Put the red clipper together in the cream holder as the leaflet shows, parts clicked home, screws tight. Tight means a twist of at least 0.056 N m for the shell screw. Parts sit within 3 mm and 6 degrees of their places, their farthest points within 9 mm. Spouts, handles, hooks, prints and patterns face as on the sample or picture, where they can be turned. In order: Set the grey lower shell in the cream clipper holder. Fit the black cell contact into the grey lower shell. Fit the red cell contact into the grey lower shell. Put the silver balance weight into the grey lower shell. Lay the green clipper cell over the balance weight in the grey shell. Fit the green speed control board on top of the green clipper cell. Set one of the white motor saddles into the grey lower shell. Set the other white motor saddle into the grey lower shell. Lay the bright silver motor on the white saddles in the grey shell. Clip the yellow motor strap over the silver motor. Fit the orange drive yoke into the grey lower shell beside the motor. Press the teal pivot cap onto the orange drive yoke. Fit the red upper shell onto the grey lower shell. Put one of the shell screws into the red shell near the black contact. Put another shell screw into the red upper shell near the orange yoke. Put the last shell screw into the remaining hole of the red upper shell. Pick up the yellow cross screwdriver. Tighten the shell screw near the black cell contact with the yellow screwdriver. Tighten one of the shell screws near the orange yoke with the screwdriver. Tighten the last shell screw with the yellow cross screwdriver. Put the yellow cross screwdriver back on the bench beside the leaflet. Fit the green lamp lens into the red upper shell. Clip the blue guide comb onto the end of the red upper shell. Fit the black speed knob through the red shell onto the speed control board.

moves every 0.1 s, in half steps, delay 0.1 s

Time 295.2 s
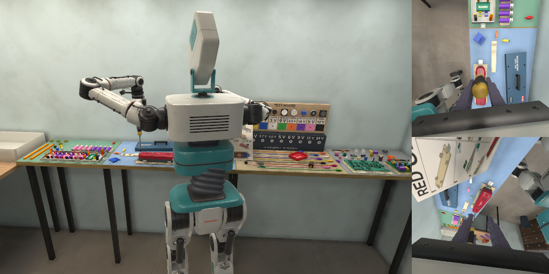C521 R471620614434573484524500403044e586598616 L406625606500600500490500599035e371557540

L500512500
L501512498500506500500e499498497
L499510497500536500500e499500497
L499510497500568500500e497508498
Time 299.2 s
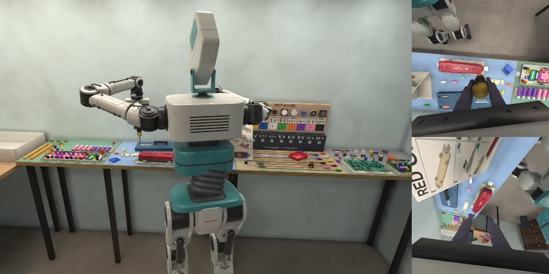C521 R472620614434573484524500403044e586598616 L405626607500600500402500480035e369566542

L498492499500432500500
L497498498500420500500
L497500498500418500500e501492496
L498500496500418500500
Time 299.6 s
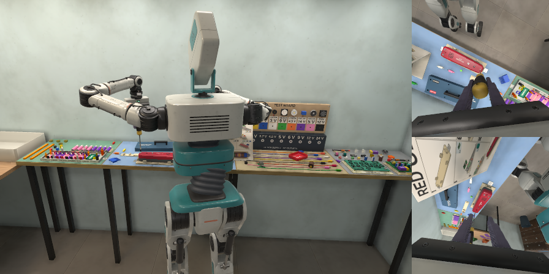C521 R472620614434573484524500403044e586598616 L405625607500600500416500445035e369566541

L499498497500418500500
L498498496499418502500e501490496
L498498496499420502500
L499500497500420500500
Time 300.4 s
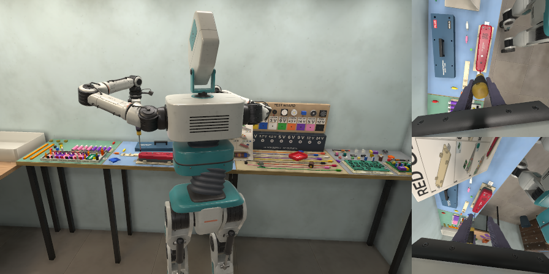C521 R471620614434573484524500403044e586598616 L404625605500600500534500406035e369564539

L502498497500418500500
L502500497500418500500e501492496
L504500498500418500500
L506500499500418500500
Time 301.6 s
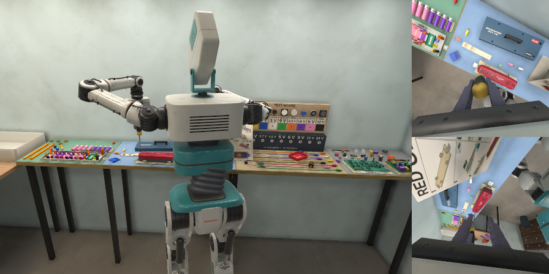C521 R471620614434573484524500403044e586598616 L406625605500600499579501561035e370559539

L502500504501418498500
L502500504500418500500
L501498503500418500500
L501498503500418500500e504488501
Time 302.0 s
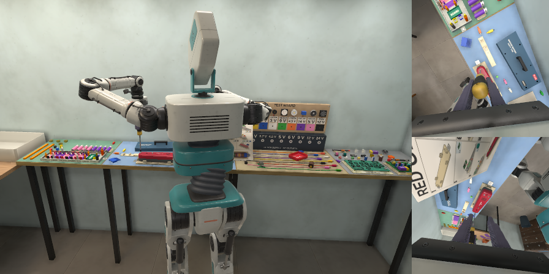C521 R471620614434573484524500403044e586598616 L406625605500600500536500593035e371557539

L501500503500424500500
L501506503502454501500
L499510502500484500500
L500512500
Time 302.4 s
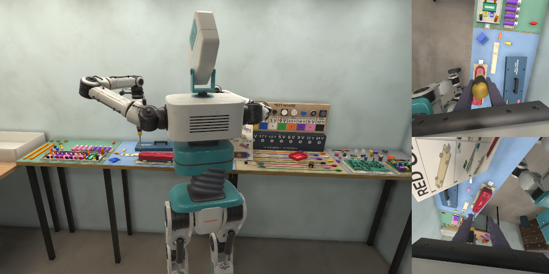C521 R471620614434573484524500403044e586598616 L407625606500600500477500597035e371555539

L501510498500506500500
L502510497500536500500
L499510497500568500500
L498510496498582499500e497508498
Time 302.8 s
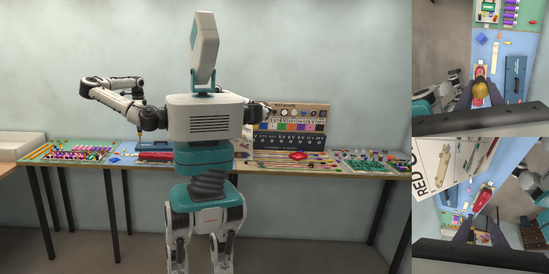C521 R472620614434573484524500403044e586598616 L407626606499600500487500599035e371556540

L498510496498584499500e497508498
L498510496500584500500e495512497
L496510495500584500500e495512497
L495510497498586499500e495512497
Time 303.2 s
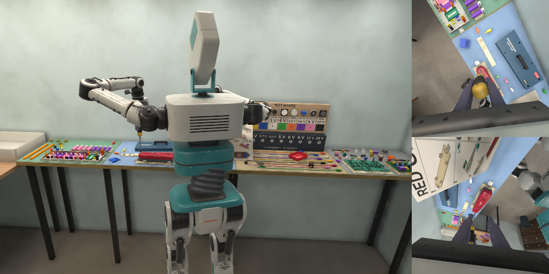C521 R472620614434573484524500403044e586598616 L407626605499600500547500588035e370558539

L495510497498586499500e495512497
L497510498500584500500e495512497
L497510498500584500500e495510497
L496510499500586500500e497510498
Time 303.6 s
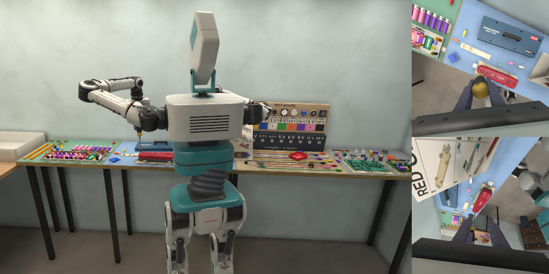C521 R472620614434573484524500403044e586598616 L406626604500600500590500543035e370560539

L496510499500586500500e497510498
L494510501500584500500e497510498
L494510501498584499500e495510497
L494510501500584500500e497510501
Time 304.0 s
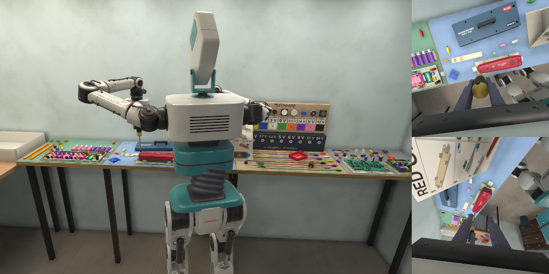C521 R472620614434573484524500403044e586598616 L405626604500600500598500481035e369561539

L494510501500586500500e497508498
L496510502500586500500
L496510502500584500500
L498510503500584500500
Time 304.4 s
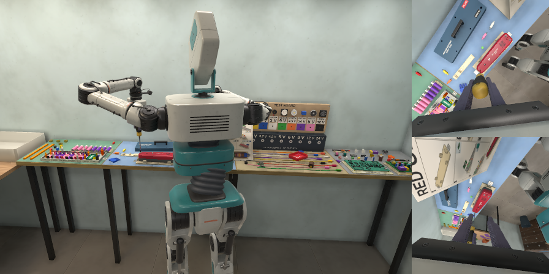C521 R472620614434573484524500403044e586598616 L404626605500600500568500426035e369562539

L498510503500584500500
L498510503500586500500e498504499
L498510503499586497500e500502500
L499510504498584499500
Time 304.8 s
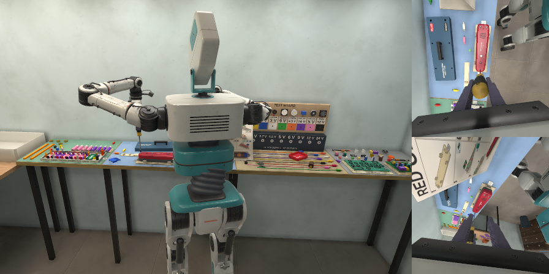C521 R472620614434573484524500403044e586598616 L404626606500600500511500401035e369564540

L501510503500584500500
L501510503501584498500
L501510503501586498500e499506502
L502510504500586500500e501500503
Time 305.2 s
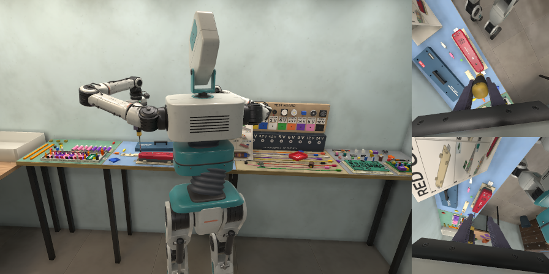C521 R472620614434573484524500403044e586598616 L404626606500600500450500413035e369565541

L503510502500584500500
L502510501500584500500
L502510501499580497500
L500510500499550497500
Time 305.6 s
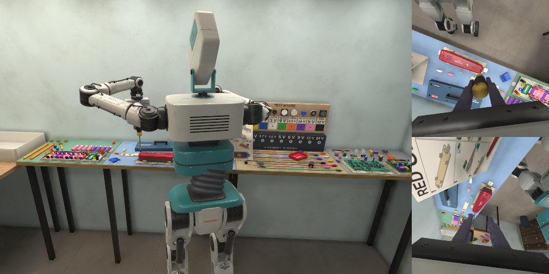C521 R472620614434573484524500403044e586598616 L405626607499600500408499460035e369565542

L500510500500518500500
hold
hold
L498500499500496500500
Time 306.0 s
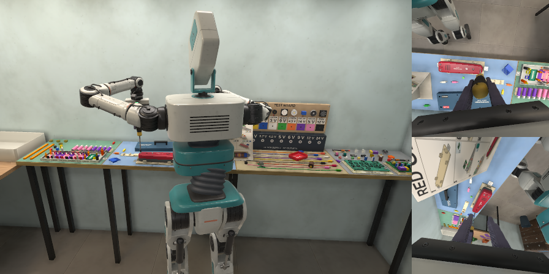C521 R472620614434573484524500403044e586598616 L405626607500600500402500481035e369566542

L498492499500484500500
L498490499500458500500e501490496
L497492498500432500500e500488493
L497496498500420500500e501492496
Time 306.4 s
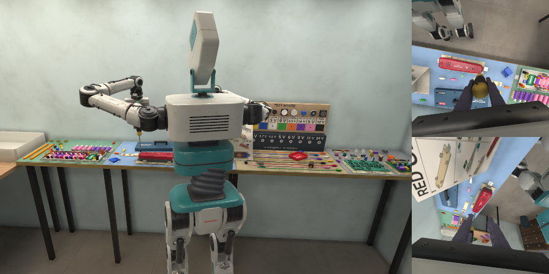C521 R471620615434573484524500403044e586598616 L405625607500600500406500465035e369565541

L497498498500418500500
L498500499500418500500
L498500496500418500500
L498500496500420500500e501492496
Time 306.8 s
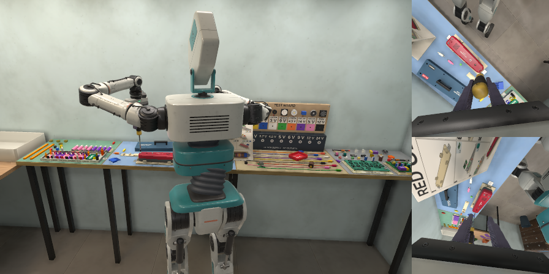C521 R471620615434573484524500403044e586598616 L404625607500600500444500417035e369564541

L499498497500420500500
L501498496500418500500
L501500496500418500500
L499500497500418500500e501492496
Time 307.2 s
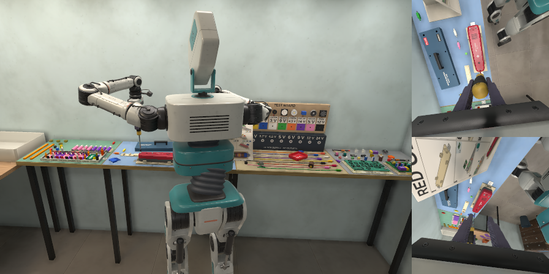C521 R471620614434573484524500403044e586598616 L404625606500600500503500400035e369563539

L502498497500418500500
L502498497500418500500
L502500497498418499500
L502500497498418499500e503490499
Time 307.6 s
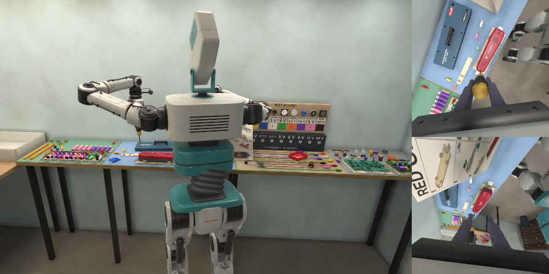C521 R471620614434573484524500403044e586598616 L404625605500600500555500416035e369562539

L504500498500418500500
L506498499500418500500
L504498498500418500500
L503498499500418500500e504488501
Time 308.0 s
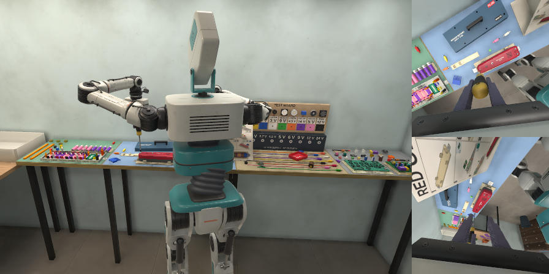C521 R471620614434573484524500403044e586598616 L405625604500600500596500472035e369561538

L503500499500418500500
L504500501500420500500
L504500501500420500500
L503498502500418500500e504488501
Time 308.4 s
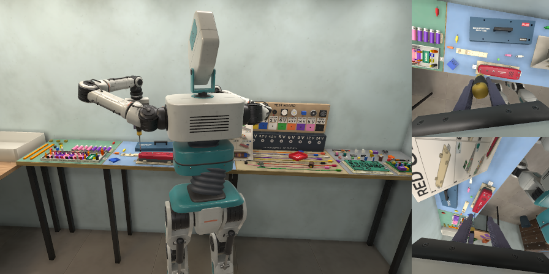C521 R471620614434573484524500403044e586598616 L406625604500600500594500534035e370559538

L503498502500418500500
L502498504500418500500
L502500504500418500500
L502500504500418500500e504488501
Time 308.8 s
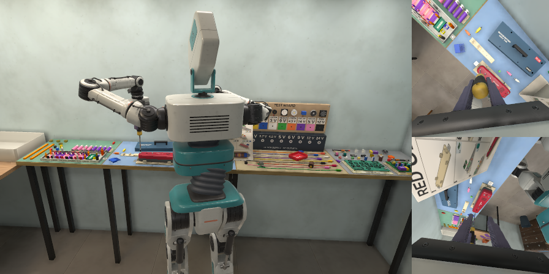C521 R472620614434573484524500403044e586598616 L406625605500600500556500583035e370557539

L501498503500418500500
L501498503500418500500
L501500503500424500500e504490501
L501506503500454500500
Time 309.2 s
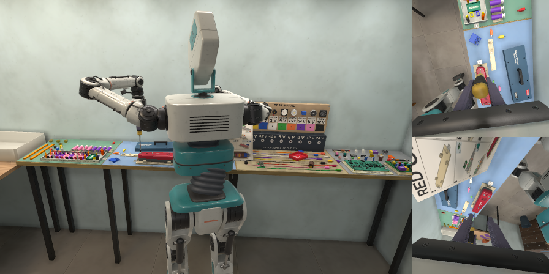C521 R471620614434573484524500403044e586598616 L407625606500600499497501600035e371556539

L500510500502484501500
L500512500
L500510500500506500500
L498510499498536499500
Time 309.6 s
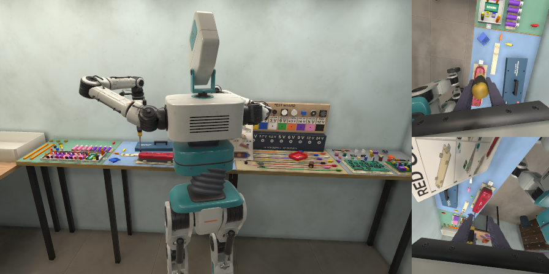C521 R471620614434573484524500403044e586598616 L407626606500600500476500597035e372555539

L499510497498568499500
L499510494500582500500e495510497
L499510494500584500500e495508497
L498510496498584499500e493512496
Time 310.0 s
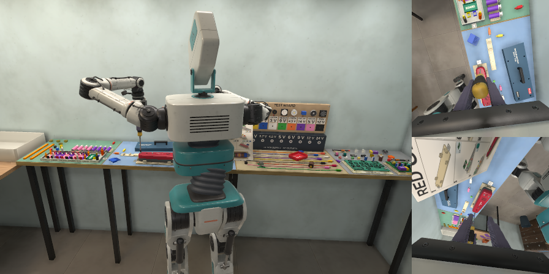C521 R472620614434573484524500403044e586598616 L407626605499600500517500598035e371556539

L495510497498584499500e495512497
L495510497498586499500e495512497
L495510497500586500500e495512497
L497510498500584500500e495512497
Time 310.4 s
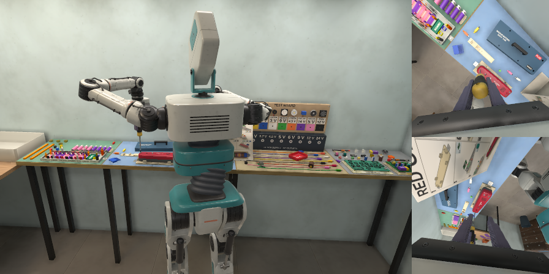C521 R472620614434573484524500403044e586598616 L406626605500600500572500569035e370558539

L496510499500584500500e496512499
L496510499498586499500e496510499
L496510499500586500500e497510498
L496510499500584500500e497512498
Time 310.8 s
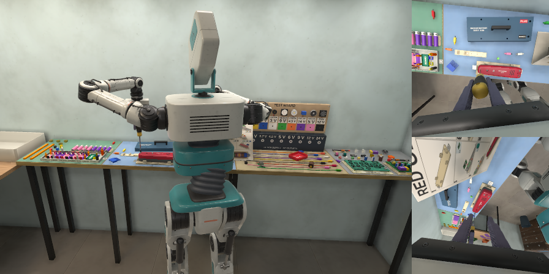C521 R472620614434573484524500403044e586598616 L406626604500600500598500521035e370560539

L494510501500584500500e495512497
L494510501498584499500e496510499
L494510501498586499500e497508501
L496510502500586500500e497510498
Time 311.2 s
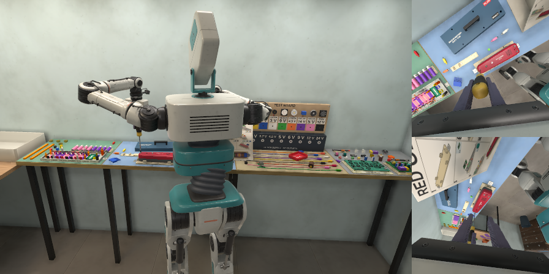C521 R472620614434573484524500403044e586598616 L405626605500600500588500452035e369561539

L496510502500584500500e497510501
L498510503500584500500e497508501
L498510503500584500500e499508502
L498510503500586500500e499508502
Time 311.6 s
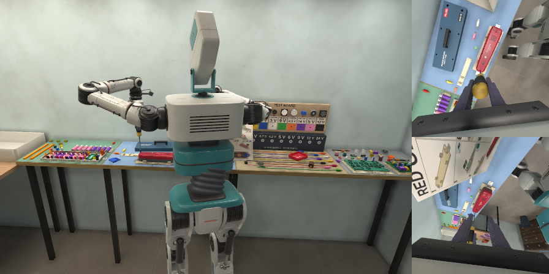C521 R472620614434573484524500403044e586598616 L404626605500600500542500409035e369562539

L498510503498586499500e499508504
L499510504498584499500e498510503
L501510503500584500500e499506502
L501510503501586498500
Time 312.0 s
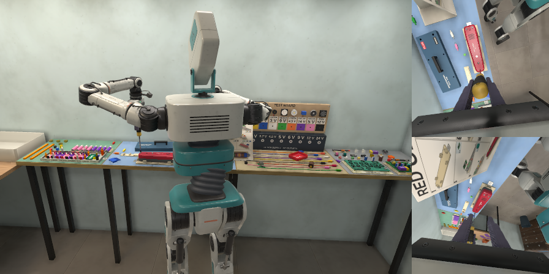C521 R472620614434573484524500403044e586598616 L404626606500600500480500402035e369563540

L501510503501586498500
L502510504498584499500
L503510502498584499500
L502510501500586500500e498504499
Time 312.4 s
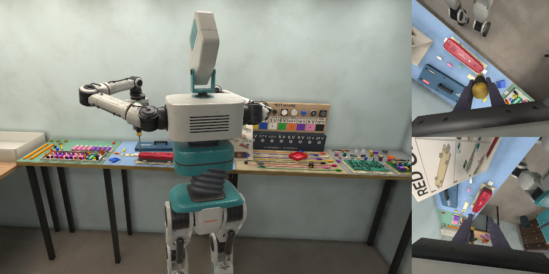C521 R472620614434573484524500403044e586598616 L404626607500600500425499433035e369565541

L503510499501580498500e500502500
L500510500501550498500
L500510500
hold
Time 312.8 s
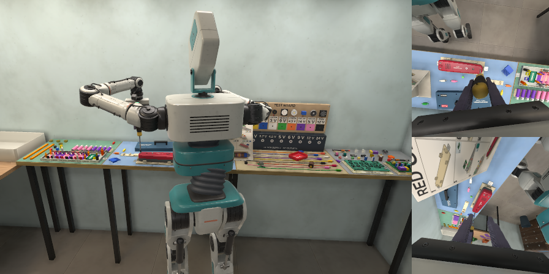C521 R472620614434573484524500403044e586598616 L405626607500600500402500479035e369565541

hold
L500500500498496499500
L500492500498486499500
L498488499500458500500
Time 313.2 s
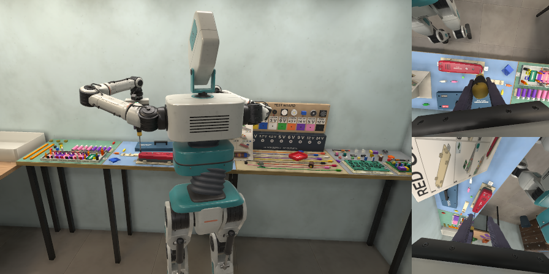C521 R472620614434573484524500403044e586598616 L405626607500600500402500479035e369565542

L497492498500432500500
L497498498500422500500e501492496
L497500498500418500500
L498498496500418500500
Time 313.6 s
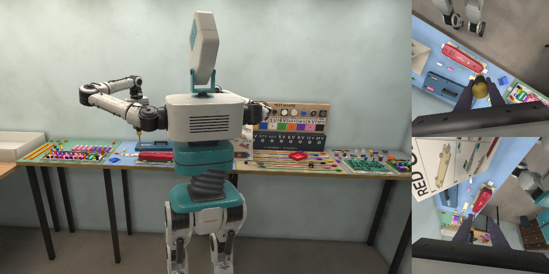C521 R471620615434573484524500403044e586598616 L404625607500600500426500433035e369564541

L498498496500418500500
L499498497499418502500e501490496
L499500497499420502500
L499500497500420500500
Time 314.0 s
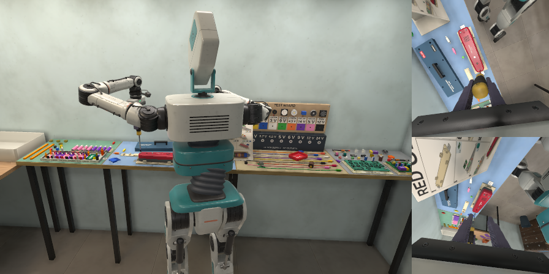C521 R471620614434573484524500403044e586598616 L404625606500600500480500402035e369563540

L499500497500424500500
L499504497500452500500
L501510498e499498497
L500512500500498500500e499498497
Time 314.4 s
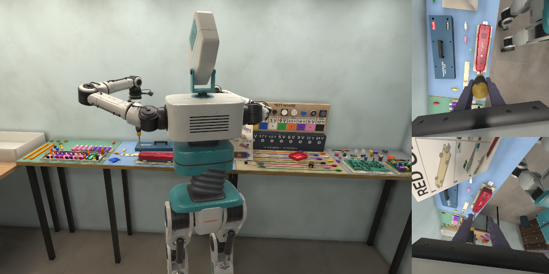C521 R471620614434573484524500403044e586598616 L404626605500600500524500403035e369563539

L500510500500506500500
L499510502500536500500
L499510504500568500500
L499510504500584500500e499506502
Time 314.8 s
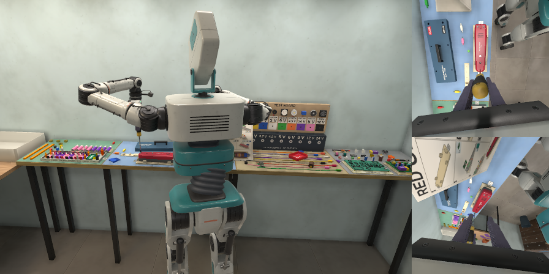C521 R472620614434573484524500403044e586598616 L404626605500600500513500401035e369563539

L501510503500588500500e501504503
L501510503500588500500e499506502
L502510504500588500500e499508504
L502510504498590499500e499508504
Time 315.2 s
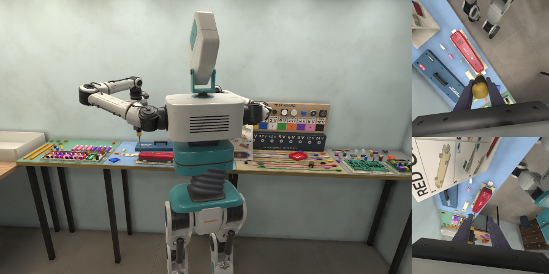C521 R472620614434573484524500403044e586598616 L404626606500600500446500416035e369564540

L503510502498590499500e499508504
L502510501500590500500e497508501
L503510499501584498500e499508502
L502510501500554500500
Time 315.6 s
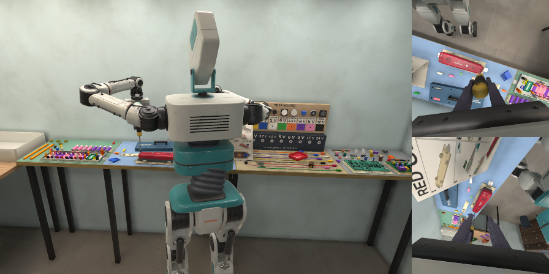C521 R472620614434573484524500403044e586598616 L405626607500600500406500465035e369565541

hold
L500510500
hold
hold
